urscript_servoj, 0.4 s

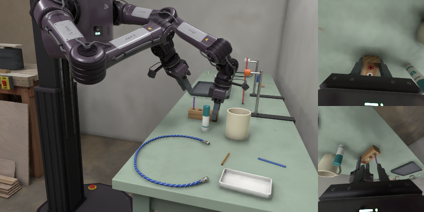R joints 56 31 -59 110 -72 -34 102, 495 18 135, 38 43 -82, -70 71 5, 36. L joints 87 -11 -139 28 -66 46 -45, 606 71 22, -14 0 -99, -2 -100 0, 45. Torso joints 738. Base. Camera 710 -1004 391, -29 91 -30, 95 31 2
servoj([0.9700, 0.5423, -1.0342, 1.9164, -1.2564, -0.5987, 1.7756]) # right
rq_move(172) # right
servoj([1.5227, -0.1867, -2.4331, 0.4894, -1.1575, 0.8007, -0.7786]) # left
rq_move(151) # left
set_torso([0.738])
set_base([0.000, 0.000, 0.0000])

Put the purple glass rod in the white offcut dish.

servoj([0.9641, 0.4691, -1.0963, 1.8630, -1.2052, -0.6481, 1.6716]) # right
servoj([1.5215, -0.1872, -2.4344, 0.4875, -1.1563, 0.8031, -0.7793]) # left
rq_move(174) # left
set_base([0.000, 0.000, -0.0003])
